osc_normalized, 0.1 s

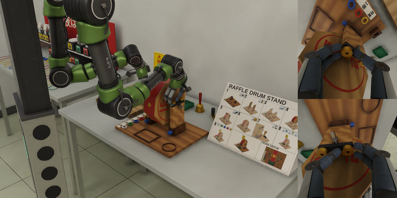R 514 10 208, -7 24 -97, -96 -27 1, 28, tips 0 -23 145, 12 22 147, -12 22 146. L 461 175 208, 20 -16 -97, 60 80 0, 28, tips 0 23 146, 12 -22 146, -12 -22 147. Base. Camera -217 -1250 905, 39 82 -43, 90 -44 -3

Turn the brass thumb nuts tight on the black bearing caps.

[-0.002, -0.005, 0.000, 0.000, -0.001, -0.014, 0.96, 0.000, 0.000, 0.000, 0.000, 0.000, 0.000, 0.000, -0.008, 0.000, 0.000, 0.000, 0.000, 0.000, 0.000, 0.000, 0.95, 0.000, 0.009, 0.000, 0.000, -0.011, 0.000, 0.000, -0.018, 0.001, 0.000, 0.000, 0.000]
